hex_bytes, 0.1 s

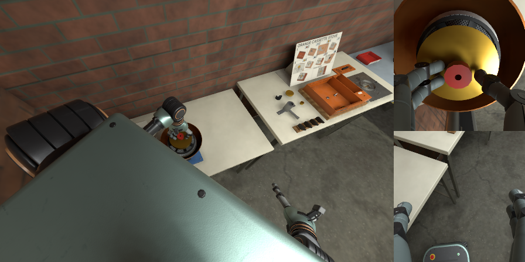R 359 604 40, 42 70 57, 77 6 -64, 126, tips 0 -75 145, 12 74 147, -12 74 147. L -84 681 346, 1 100 0, 99 -1 -10, 40, tips 0 29 145, 12 -28 147, -12 -28 146. Base. Camera 916, 0 87 49, 100 0 0

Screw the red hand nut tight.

8008008008008008000008008008008008008008008008008057FE7FF7F97FF5C6AEB800800800800800800800800800800800800
